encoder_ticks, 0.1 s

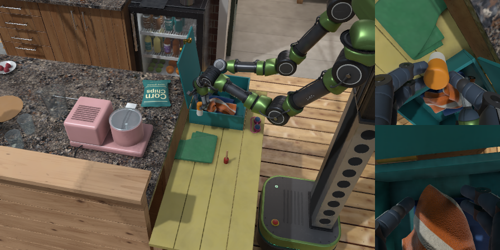R joints 4 21 61 45 -70 67, 671 -187 74, 38 0 -93, -2 -100 -1, 64, tips 0 -41 146, 12 40 147, -12 40 147. L joints -20 28 77 16 -67 156, 654 -12 214, 0 0 -100, 74 -67 0, 24, tips 0 21 145, 12 -21 146, -12 -19 146. Torso joints 760. Base. Camera 441 1347 1472, 14 -68 -72, -98 -20 -1
2096,2286,2747,2560,1256,2811,64,0,-41,146,12,40,147,-12,40,147,1825,2365,2924,2226,1280,3828,24,0,21,145,12,-21,146,-12,-19,146,760,0,0,2048

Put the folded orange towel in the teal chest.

2096,2300,2695,2571,1282,2781,64,0,-41,146,12,40,147,-12,40,147,1825,2365,2924,2226,1280,3828,9,0,8,141,12,-8,142,-12,-10,144,760,0,0,2048
